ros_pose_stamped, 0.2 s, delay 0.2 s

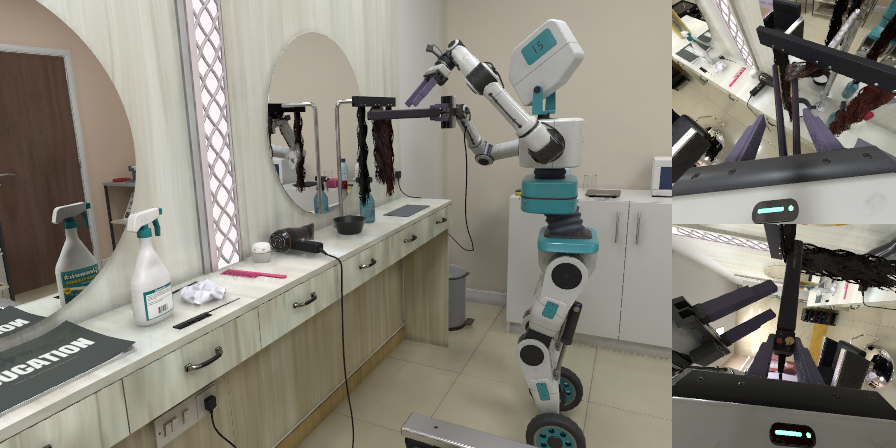R 458 104 1343, 19 98 0, 0 0 -100, 34. L 529 156 1384, 57 39 -72, 56 -83 0, 70. Base. Camera -14 2031 1332, 42 -88 -21, -91 -42 -5
right_pose: {position: {x: 0.4581, y: 0.1044, z: 1.3429}, orientation: {x: -0.704, y: 0.065, z: -0.067, w: 0.704}}
right_gripper: {position: 0.0337}
left_pose: {position: {x: 0.5291, y: 0.1565, z: 1.3837}, orientation: {x: -0.886, y: -0.274, z: -0.357, w: 0.108}}
left_gripper: {position: 0.0698}
base: {forward: 0.0000, left: 0.0000, turn_left: 0.000}

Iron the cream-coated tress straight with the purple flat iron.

right_pose: {position: {x: 0.4113, y: 0.0678, z: 1.3289}, orientation: {x: -0.701, y: 0.063, z: -0.070, w: 0.707}}
right_gripper: {position: 0.0000}
left_pose: {position: {x: 0.5286, y: 0.1562, z: 1.3840}, orientation: {x: -0.886, y: -0.274, z: -0.357, w: 0.108}}
